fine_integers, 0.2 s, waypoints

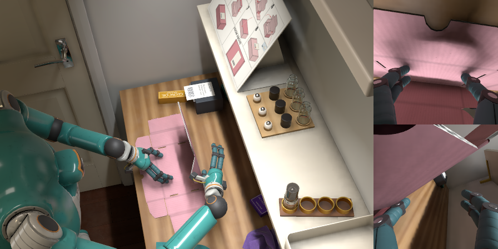R 601 -44 132, 34 89 -31, 49 12 86, 101, tips 0 -60 145, 12 58 147, -12 58 147. L 462 77 22, 65 -13 -75, 13 99 -6, 100, tips 0 59 146, 12 -58 146, -12 -58 147. Base. Camera 208 -948 1595, 21 58 -79, 91 -40 -6
60093,-4386,13196,-9692,-23189,-18220,10068,0,-5991,14528,1151,5787,14700,-1152,5786,14672,46176,7665,2158,1349,24234,-1287,10044,0,5925,14562,1152,-5828,14606,-1151,-5829,14665,0,0,0

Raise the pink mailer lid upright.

57679,-2981,10739,-8450,-24810,-17613,10362,0,-6182,14462,1152,5831,14694,-1151,5830,14666,46053,7767,560,1416,24464,-1058,10756,0,6245,14515,1151,-6545,14542,-1151,-5774,14618,13,-7,-4
